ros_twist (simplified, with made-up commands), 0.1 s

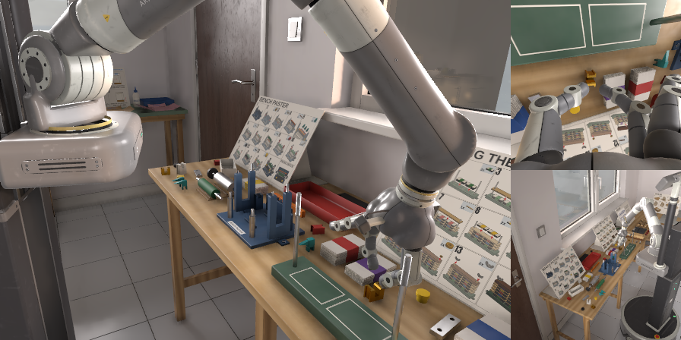R 600 -196 69, -4 29 -96, -15 94 30, 17, tips 0 -25 174, 30 119 162, 0 16 175, -30 119 162. Base. Camera 236 -723 463, 21 92 -32, 98 -22 2

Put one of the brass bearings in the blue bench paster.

twist: {linear: {x: 0.000, y: 0.000, z: 0.000}, angular: {x: 0.00, y: 0.00, z: 0.00}}
gripper: {position: 0.028}
thumb: {thumb_x: 0.000, thumb_y: 0.000, thumb_z: 0.000}
index: {index_x: 0.000, index_y: 0.000, index_z: 0.000}
middle: {middle_x: 0.000, middle_y: 0.000, middle_z: 0.000}
ring: {ring_x: 0.000, ring_y: 0.000, ring_z: 0.000}
cmd_vel: {linear: {x: 0.000, y: 0.000}, angular: {z: 0.00}}
